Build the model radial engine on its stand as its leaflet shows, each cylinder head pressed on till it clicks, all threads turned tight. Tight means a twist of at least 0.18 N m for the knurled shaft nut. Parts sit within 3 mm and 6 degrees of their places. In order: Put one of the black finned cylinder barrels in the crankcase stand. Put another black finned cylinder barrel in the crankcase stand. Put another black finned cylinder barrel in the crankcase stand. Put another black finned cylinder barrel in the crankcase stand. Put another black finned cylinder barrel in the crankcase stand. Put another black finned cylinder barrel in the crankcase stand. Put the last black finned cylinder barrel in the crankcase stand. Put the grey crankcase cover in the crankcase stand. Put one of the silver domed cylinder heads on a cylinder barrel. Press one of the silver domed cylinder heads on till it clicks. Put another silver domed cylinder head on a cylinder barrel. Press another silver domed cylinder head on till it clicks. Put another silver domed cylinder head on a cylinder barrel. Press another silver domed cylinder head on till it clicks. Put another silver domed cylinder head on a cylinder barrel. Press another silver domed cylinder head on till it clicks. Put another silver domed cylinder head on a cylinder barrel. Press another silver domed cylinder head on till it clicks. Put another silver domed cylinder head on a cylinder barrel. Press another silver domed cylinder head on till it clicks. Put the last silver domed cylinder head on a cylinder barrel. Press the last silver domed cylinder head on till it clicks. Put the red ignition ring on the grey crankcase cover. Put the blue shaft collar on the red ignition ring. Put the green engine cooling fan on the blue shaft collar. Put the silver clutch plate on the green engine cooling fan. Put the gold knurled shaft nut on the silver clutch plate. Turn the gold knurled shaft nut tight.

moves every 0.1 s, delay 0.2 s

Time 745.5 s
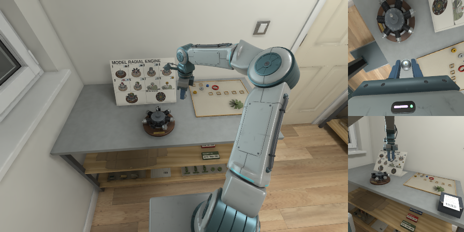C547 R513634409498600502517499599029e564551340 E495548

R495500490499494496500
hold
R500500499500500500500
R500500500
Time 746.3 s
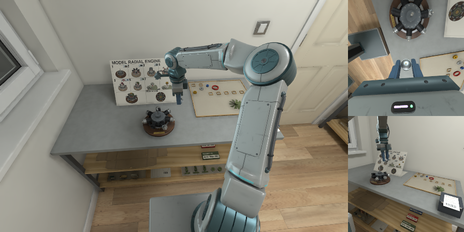C547 R509633402507600500502500600029e560548339 E495548

B551500499
B558500499
B559500500
B555500500
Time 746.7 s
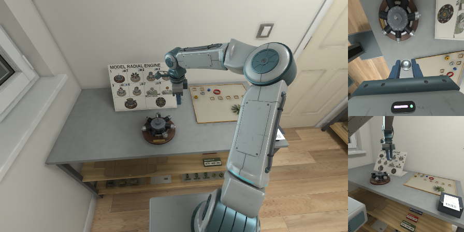C547 R509634401507600500502500600029e560548338 E495548

B546500500
B533500500
B516500500
hold
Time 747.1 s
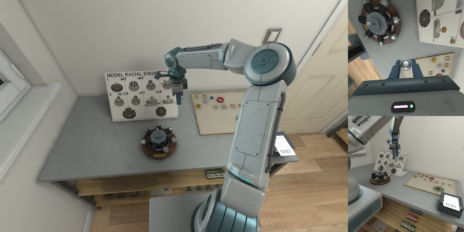C547 R509634401507600499502500600029e560548338 E495548

hold
hold
hold
hold
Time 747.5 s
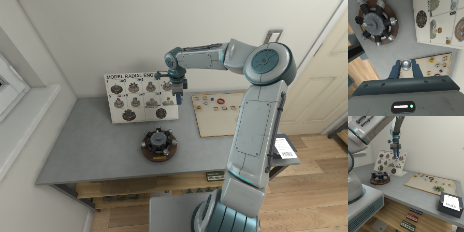C547 R509633402507600500502500600029e560548339 E495548

hold
R496500493500496498500
R491500485500491495500
R483499472501484491500
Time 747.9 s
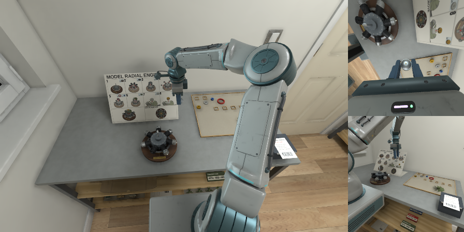C547 R509634401507600500502500600029e560548338 E495548

R479499462502478487500
R476498456504474484500
R474498454505473484500e472481485
R472498454506472485500e472483485
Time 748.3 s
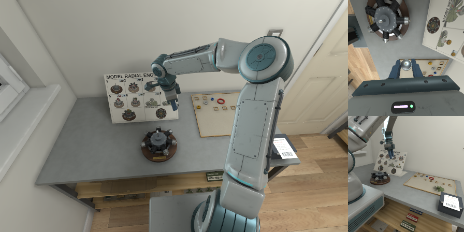C547 R500633387523597507472499596029e551541333 E495548

R473499455507472485500e470484484
R471498456509472486500e468485482
R470498456511473488500e468487482
R472501460511475490500
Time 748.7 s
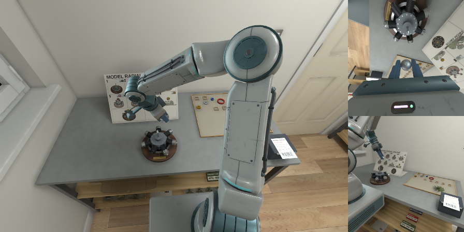C547 R490633370535590526440500580029e542536329 E495548

R476507465510478492500
R482518476507484494500
R488528484505489497500
R492536491503493498500
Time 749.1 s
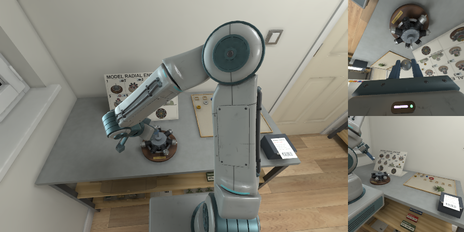C547 R480635354534579551417500555029e529532323 E495548

R494538494503494499500e474525525
R495539495502495499500e474528526
R495539494502495499500e473529523
R495539494502495499500e471531520
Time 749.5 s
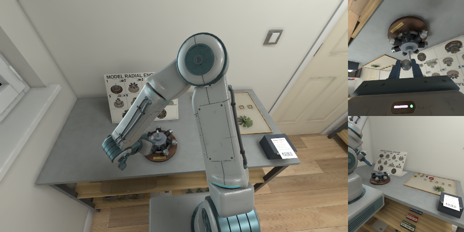C547 R476651350530575559411500546029e515542333 E495548

R495539494503495499500e471533518
R495537494503495500500e472533516
R495534495502495500500
R496526496501497500500
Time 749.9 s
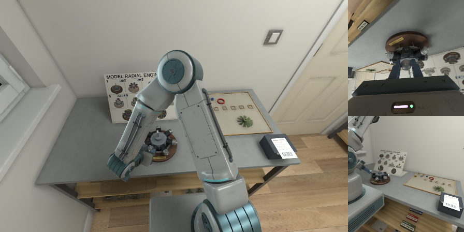C547 R474667348527572564408500539029e503555341 E495548

R498518497501498500500
R499508498
hold
hold
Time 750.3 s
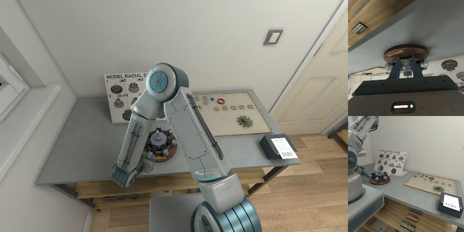C547 R473675346525571566407500536029e498562343 E495548

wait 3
R501503502
R502506504
R503506506
R503503506
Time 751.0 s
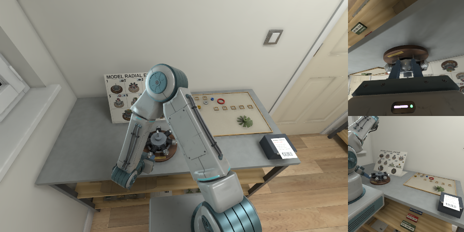C547 R474676347525571566407500536029e497563343 E495548

R503502506
R502501505
R501501503
R501502501501500499500
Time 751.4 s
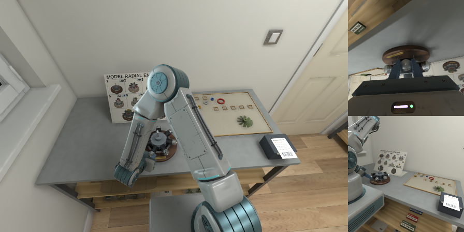C547 R475678349525571566407500536029e498564344 E495548

R501502501502500499500
hold
hold
R500500500
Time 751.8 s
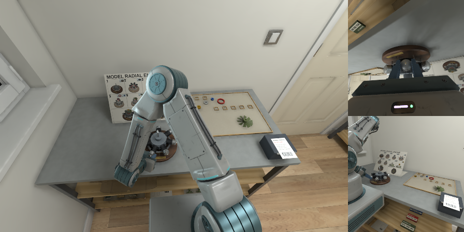C547 R475678349526570567407500536029e497565345 E495548

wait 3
R501500500500500500510
R501500500500500500509
hold
hold
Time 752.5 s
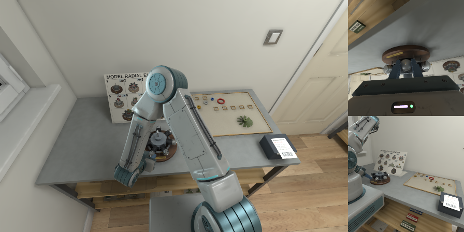C547 R475678349526570567407500536034e497565344 E495548

R500499500
R499490498494500502500
R499478495488500504500
R500479495489500504500
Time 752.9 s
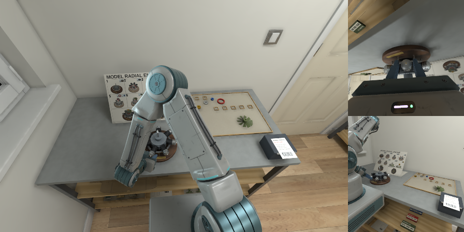C547 R475678349526570567407500536038e497565344 E495548

hold
hold
R499500500
R500499500500500500462
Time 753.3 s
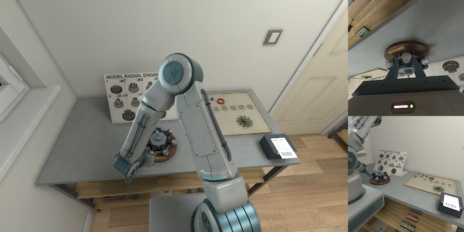C547 R474671348522579558407500536038e507555342 E495548

hold
hold
hold
hold
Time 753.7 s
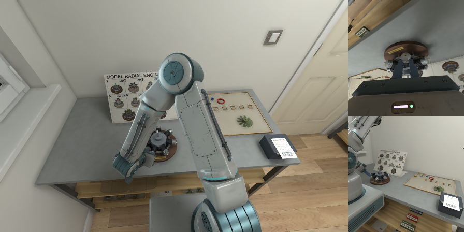C547 R474671348522579558407500536000e507555342 E495548

R501502501
R502504503
R503507505500501500500
R504508507
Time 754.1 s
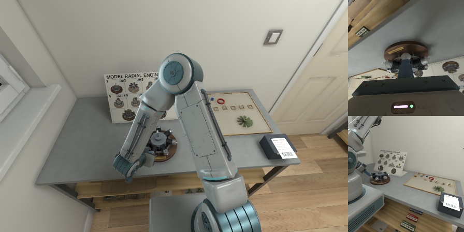C547 R474672348522579558407500536000e507556343 E495548

R506511511
R507513514
R508514515
hold
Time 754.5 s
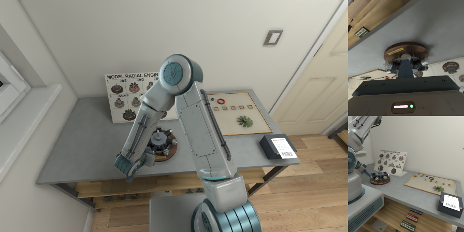C547 R475673350522579558407500536000e507557345 E495548

R508513515
hold
hold
R508512514
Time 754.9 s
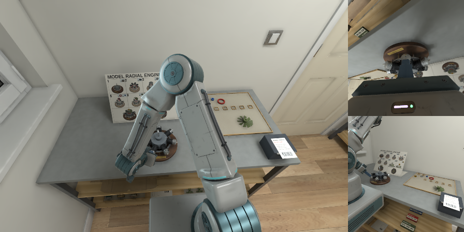C547 R475673350522579558407499536000e507556345 E495548

R507511512
R505509509500501499500e502508507
R504505506
R502499502
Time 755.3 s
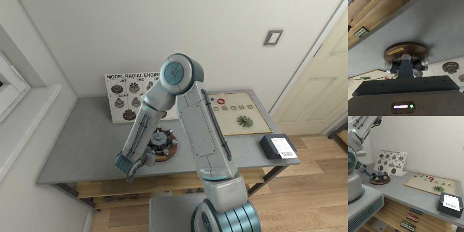C547 R475673350522579558407499536000e507556344 E495548

R500492498500501500516
R503481498499506501500
R507470500497512502540
R514464507495520503500e532473487
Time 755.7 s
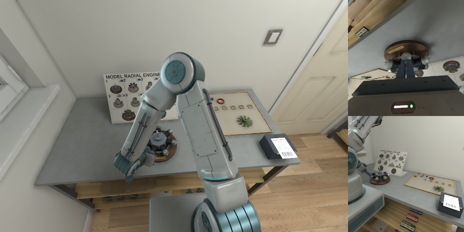C547 R475669348523579556408500539016e509553341 E495548

R520463513494526504519e538475488
R525467517493530505500e540479488
R527472520493531506504e538484489
R531481525494531506500e536491495
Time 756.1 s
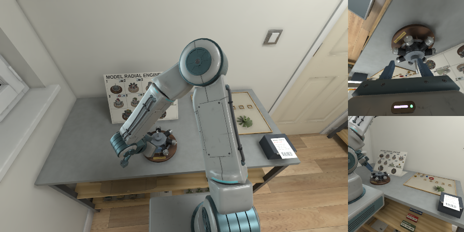C547 R481656351533584543422499563062e520545337 E495548

R534490529495531507500e535497500
R536498532496531508500e534503503
R537501534497530508500e533505504
R537501535498530508500e532507504
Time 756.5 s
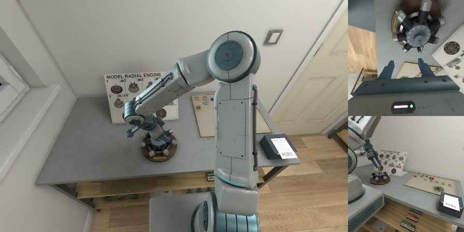C547 R495649364538591516463499593066e539540335 E495548

R537501535499531508500e531508504
R536501535500531509500e529509503
R535501535501530509500e528509503
R535501535502530509500e526510503
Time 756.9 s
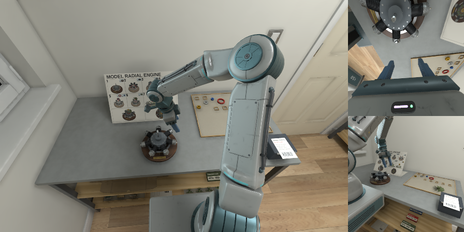C547 R510649378530595499506500600066e551543336 E495548

R534500536503530508500e524510503
R534500537504530508500e523511503
R534500538505530508500
R535501538505530507500
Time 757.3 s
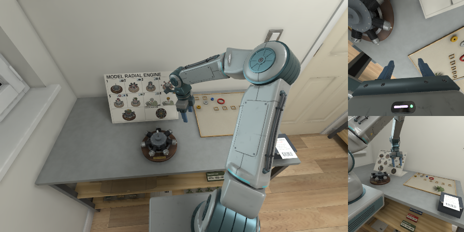C547 R522649391518598492543500590066e559547337 E495548

R535500538506530507500
R534500539507530506500
R535500539508531505500
R535500540508531504500e512513505
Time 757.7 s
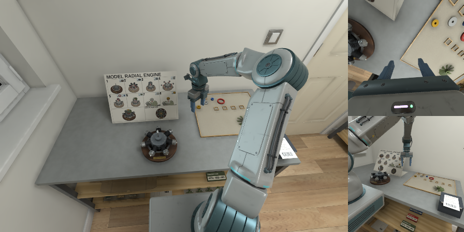C547 R537650407505600494577500564066e567552339 E495548

R536500540509530503500
R537500540509530503500
R536499540510530502500
R537499540510530500500
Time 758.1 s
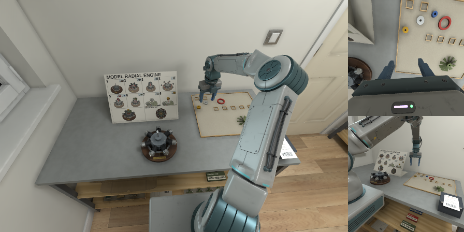C547 R554650426499600506598500519066e572558342 E495548

R537499540510530499500
R537500540509530499500
R537500539509530498500
R533506534508527497500
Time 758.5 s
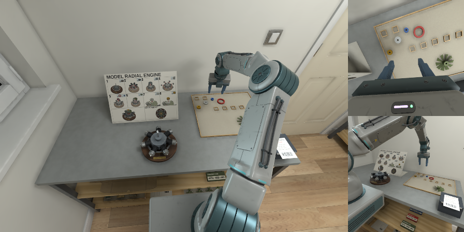C547 R570650442504598518597500476066e571565347 E495548

R527513528507522497500
R520524521505517497500
R514532514504513497500e496527513
R509536510503510498500e498527511
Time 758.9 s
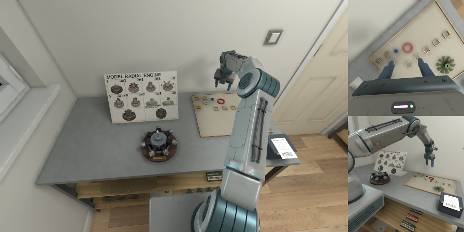C547 R581653453514596523585500448066e568573353 E495548

R508537509503509498500
R508536509502508498500
R507535508502508498500
R507527506502507499500
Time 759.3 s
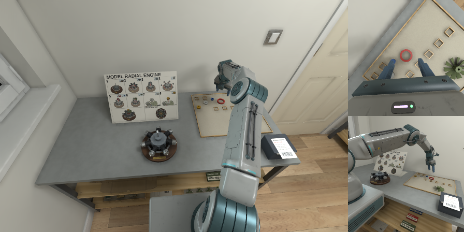C547 R585668457520595524576500435066e566585358 E495548

R504518503501504499500
R502508502501502499500
hold
hold
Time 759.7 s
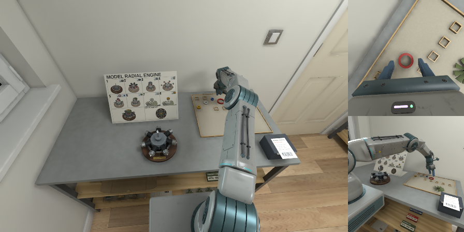C547 R587678459524594524571500430066e564595361 E495548

R500500499
hold
hold
hold
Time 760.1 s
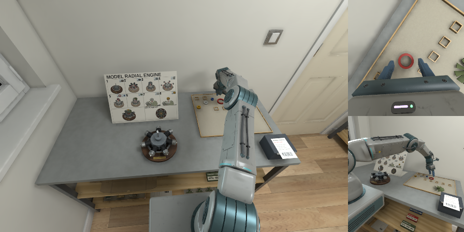C547 R587679459524594524571500429066e563596361 E495548

hold
hold
hold
R499500500
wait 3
R500505501
R500511501
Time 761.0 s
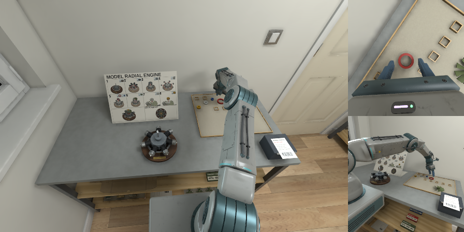C547 R587679459524594524571500429066e563595361 E495548

R500518502
R501520503
R501518503
R502512502
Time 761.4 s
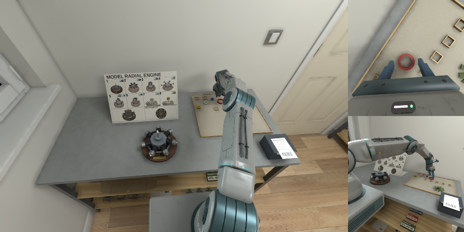C547 R587684460524594524571500429066e563599362 E495548

hold
hold
hold
R500500500500500500480
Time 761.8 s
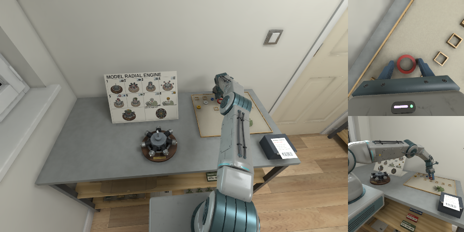C547 R588688460524594524571500429066e562605363 E495548

hold
hold
hold
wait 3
R500500500500500500493
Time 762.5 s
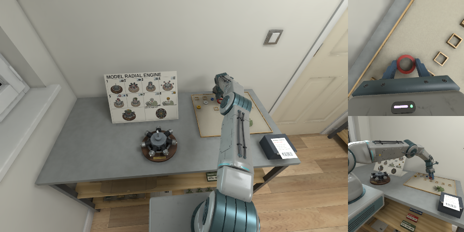C547 R588688460524594524571500429051e562605363 E495548

R500500500500500500504
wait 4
R500497500
R499493499
R497487497500501500500
R492481492500503500500
R480479483500507500500
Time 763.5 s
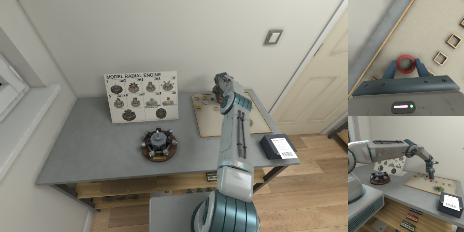C547 R588687460524594524571500429051e562604363 E495548

R469480472500510500500e492446490
R460483464500511500500
R456484460499512500500
R454484459499512501500
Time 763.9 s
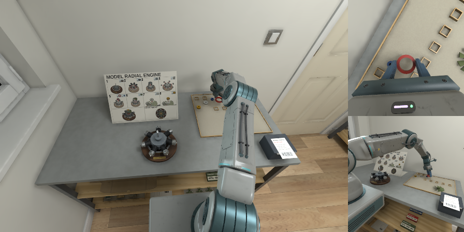C547 R580679454526594522564500423051e560587360 E495548

R453484459499511501500
R454483459500510500500
R453483459500510500500e472465482
R453483459499511500500
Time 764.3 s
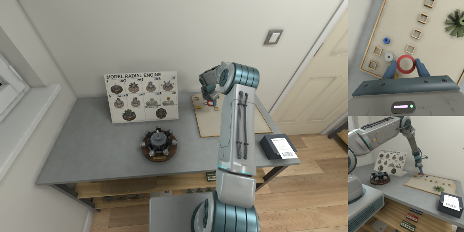C547 R562672438529594518551501414051e550566354 E495548

R454483459499511500500
R453483459499511500500
R453482459500510500500
R453483460500510500500
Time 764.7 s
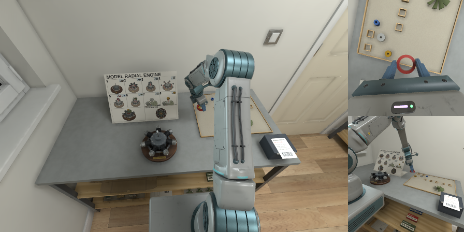C547 R543665421532594513538500407051e538553346 E495548

R454483460499511500500e479481480
R453483460499511501500e482483480
R454483460499510501500e481484479
R453483459500510500500e480486479
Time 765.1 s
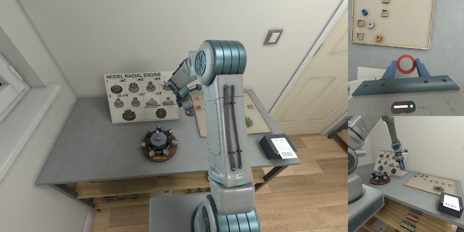C547 R522657402534594508521500402051e526542335 E495548

R453483459500511500500
R455484460500511500500
R457486461499510500500
R460494466499509500500
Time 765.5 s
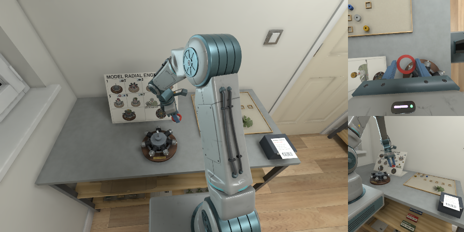C547 R502650386534594503507501400051e518536326 E495548

R465504471500508501500
R475516479500506501500
R484525486500504500500
R492531493
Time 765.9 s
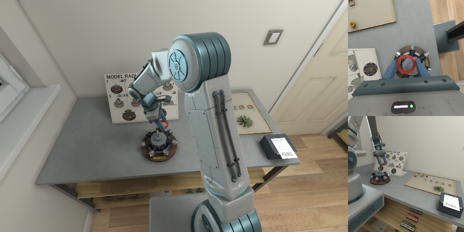C547 R488648373534594499495500400051e513535323 E495548

R496532498
R500526500500500501500e495513513
R500517500e498509510
R500508500
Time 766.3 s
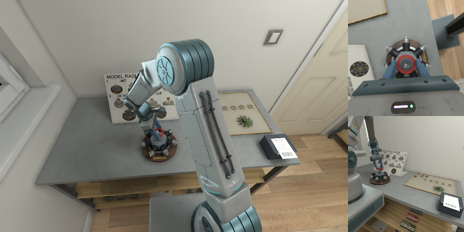C547 R484660369535594497491500400051e507540327 E495548

hold
hold
hold
hold
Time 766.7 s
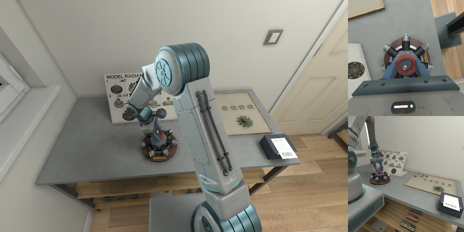C547 R484664369534594497491500400051e506542329 E495548

R499501501
R499502501499500500500
R499503501
R499504501
R499504500
R500504500
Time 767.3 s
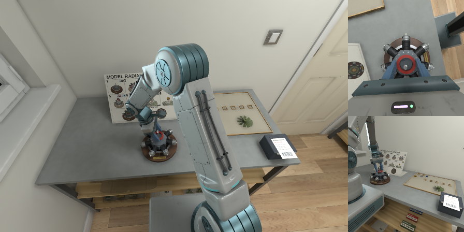C547 R483665370534594496491499400051e506543330 E495548

hold
hold
hold
R500503500
